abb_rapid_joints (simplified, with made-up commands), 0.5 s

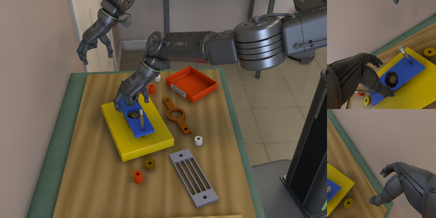R joints 93 30 -117 64 81 -36 38, 697 -203 195, 0 0 -100, 99 13 0, 66, tips 13 0 104, 20 78 105, 5 78 105, -8 34 55, -18 33 50. L joints 79 -2 -110 58 50 -60 88, 621 -50 114, -1 0 -100, -99 -14 1, 72, tips 13 3 104, 20 -81 105, 5 -81 105, -8 -34 55, -18 -33 50. Torso joints 834. Base. Camera 699 706 757, -16 -73 -66, -97 24 -3
T_ROB_R: MoveAbsJ [93.1,30.1,-117.4,64.2,80.6,-35.7,38.4], v10, fine, tool0;
T_ROB_R: g_MoveTo 65.7;
T_ROB_R: Set_thumb [12.7,0.1,104.1];
T_ROB_R: Set_index [19.8,78.3,105.1];
T_ROB_R: Set_middle [5.4,78.3,104.9];
T_ROB_R: Set_ring [-8.1,33.8,55.4];
T_ROB_R: Set_little [-18.1,32.9,50.2];
T_ROB_L: MoveAbsJ [78.6,-1.7,-109.6,58.4,49.7,-60.4,88.2], v10, fine, tool0;
T_ROB_L: g_MoveTo 71.7;
T_ROB_L: Set_thumb [12.5,2.9,104.5];
T_ROB_L: Set_index [20.0,-81.5,105.0];
T_ROB_L: Set_middle [5.1,-81.3,105.1];
T_ROB_L: Set_ring [-8.3,-33.9,55.5];
T_ROB_L: Set_little [-18.3,-33.1,50.2];
Set_torso [833.9];
Set_base [0.0,0.0,0.0];

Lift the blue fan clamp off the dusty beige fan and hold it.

T_ROB_R: MoveAbsJ [93.1,30.1,-117.3,64.1,80.7,-35.7,38.2], v10, fine, tool0;
T_ROB_R: g_MoveTo 65.6;
T_ROB_R: Set_thumb [12.7,0.2,104.2];
T_ROB_R: Set_index [19.8,78.4,105.0];
T_ROB_R: Set_middle [5.3,78.5,104.9];
T_ROB_R: Set_ring [-8.2,33.7,55.4];
T_ROB_R: Set_little [-17.9,32.9,50.2];
T_ROB_L: MoveAbsJ [70.4,-3.4,-103.7,51.2,41.6,-58.8,85.0], v80, fine, tool0;
T_ROB_L: g_MoveTo 52.4;
T_ROB_L: Set_thumb [12.7,-6.9,104.6];
T_ROB_L: Set_index [19.9,-69.6,105.0];
T_ROB_L: Set_middle [5.0,-71.6,105.1];
T_ROB_L: Set_ring [-8.3,-34.0,55.0];
T_ROB_L: Set_little [-17.9,-33.1,49.4];
Set_base [0.1,0.0,0.0];
